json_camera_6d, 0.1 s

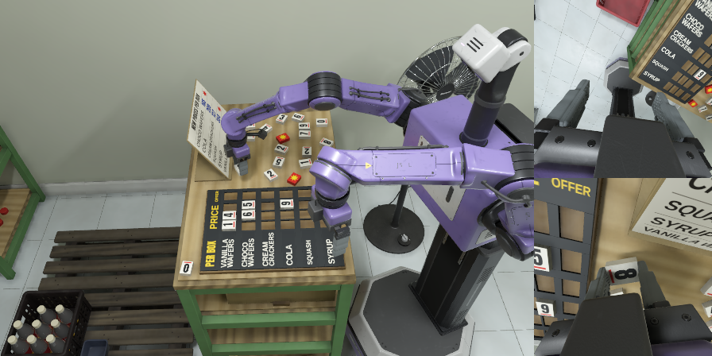R -92 -40 1621, 5 66 75, -42 -66 62, 43. L 137 121 1034, 5 66 75, -35 -69 63, 94. Base. Camera 1262, -5 -66 -75
{"right": {"position": [-0.092, -0.040, 1.621], "rotation": [-0.904, 0.347, -0.249, -0.424, -0.664, 0.615], "gripper": 0.043}, "left": {"position": [0.137, 0.121, 1.034], "rotation": [-0.934, 0.294, -0.202, -0.353, -0.688, 0.634], "gripper": 0.094}, "base": [0.000, 0.000, 0.000]}

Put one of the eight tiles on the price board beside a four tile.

{"right": {"position": [-0.107, 0.003, 1.581], "rotation": [-0.592, 0.621, -0.513, -0.804, -0.419, 0.421], "gripper": 0.033}, "left": {"position": [0.137, 0.120, 1.034], "rotation": [-0.934, 0.293, -0.202, -0.353, -0.688, 0.634], "gripper": 0.094}, "base": [0.000, 0.000, 0.000]}
